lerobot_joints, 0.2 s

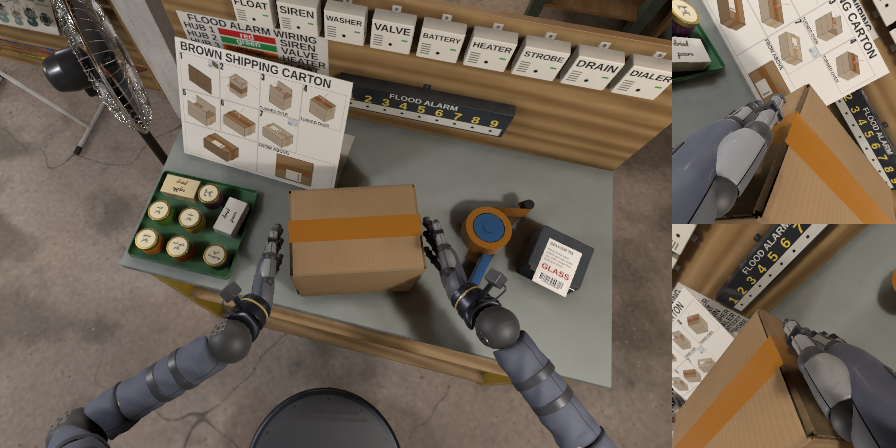R joints 5 52 -25 118 48 -26 103, 518 -157 176, 29 94 -18, 86 -34 -38, 28, tips 55 104 75, 27 141 101, 4 153 102, -18 145 97, -39 120 88. L joints 15 37 -48 126 -7 -50 148, 498 40 176, 47 -86 -18, -77 -50 38, 30, tips 56 -104 74, 27 -144 97, 4 -153 102, -17 -145 97, -40 -123 85. Torso joints 797. Base. Camera 242 -37 992, 37 3 -93, 5 -100 -1
{"right_j1.pos": 5.4, "right_j2.pos": 51.6, "right_j3.pos": -24.8, "right_j4.pos": 117.7, "right_j5.pos": 47.8, "right_j6.pos": -26.1, "right_j7.pos": 102.8, "right_grip.pos": 29, "right_thumb_x.pos": 55.4, "right_thumb_y.pos": 103.7, "right_thumb_z.pos": 74.9, "right_index_x.pos": 26.6, "right_index_y.pos": 140.5, "right_index_z.pos": 100.7, "right_middle_x.pos": 3.9, "right_middle_y.pos": 153.1, "right_middle_z.pos": 102.0, "right_ring_x.pos": -17.9, "right_ring_y.pos": 145.2, "right_ring_z.pos": 97.4, "right_little_x.pos": -39.4, "right_little_y.pos": 120.5, "right_little_z.pos": 88.4, "left_j1.pos": 14.8, "left_j2.pos": 36.5, "left_j3.pos": -47.8, "left_j4.pos": 126.0, "left_j5.pos": -7.1, "left_j6.pos": -49.7, "left_j7.pos": 148.5, "left_grip.pos": 31, "left_thumb_x.pos": 55.8, "left_thumb_y.pos": -103.5, "left_thumb_z.pos": 74.2, "left_index_x.pos": 26.5, "left_index_y.pos": -143.7, "left_index_z.pos": 96.9, "left_middle_x.pos": 4.2, "left_middle_y.pos": -153.4, "left_middle_z.pos": 102.0, "left_ring_x.pos": -17.2, "left_ring_y.pos": -144.9, "left_ring_z.pos": 97.5, "left_little_x.pos": -40.2, "left_little_y.pos": -123.3, "left_little_z.pos": 85.0, "t1.pos": 797.2, "forward.pos": 0.0, "left.pos": 0.0, "turn_left.pos": 0.0}

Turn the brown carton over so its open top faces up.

{"right_j1.pos": 5.5, "right_j2.pos": 48.4, "right_j3.pos": -24.7, "right_j4.pos": 118.5, "right_j5.pos": 44.8, "right_j6.pos": -28.4, "right_j7.pos": 103.7, "right_grip.pos": 29, "right_thumb_x.pos": 55.6, "right_thumb_y.pos": 103.2, "right_thumb_z.pos": 75.6, "right_index_x.pos": 27.0, "right_index_y.pos": 142.9, "right_index_z.pos": 96.5, "right_middle_x.pos": 3.9, "right_middle_y.pos": 153.1, "right_middle_z.pos": 102.0, "right_ring_x.pos": -18.0, "right_ring_y.pos": 145.2, "right_ring_z.pos": 97.5, "right_little_x.pos": -39.8, "right_little_y.pos": 122.7, "right_little_z.pos": 85.6, "left_j1.pos": 15.3, "left_j2.pos": 33.2, "left_j3.pos": -48.7, "left_j4.pos": 125.1, "left_j5.pos": -8.4, "left_j6.pos": -51.6, "left_j7.pos": 147.4, "left_grip.pos": 31, "left_thumb_x.pos": 55.9, "left_thumb_y.pos": -103.5, "left_thumb_z.pos": 74.2, "left_index_x.pos": 27.2, "left_index_y.pos": -143.7, "left_index_z.pos": 97.0, "left_middle_x.pos": 4.2, "left_middle_y.pos": -152.9, "left_middle_z.pos": 101.8, "left_ring_x.pos": -17.2, "left_ring_y.pos": -144.9, "left_ring_z.pos": 97.4, "left_little_x.pos": -40.5, "left_little_y.pos": -124.6, "left_little_z.pos": 84.0, "t1.pos": 797.2, "forward.pos": 0.0, "left.pos": 0.0, "turn_left.pos": 0.0}
